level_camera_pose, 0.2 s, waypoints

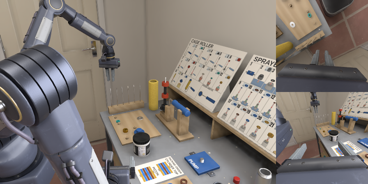R -95 470 530, -2 26 97, 100 0 2, 110. L -172 425 1169, 0 100 1, -96 0 27, 18. Base. Camera 1424, -1 40 92, 100 3 0
R476617383498526597600500502110 L457606542500600501404500527018 B500500500

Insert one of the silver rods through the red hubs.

L457607543500600500404500527018 B523544443
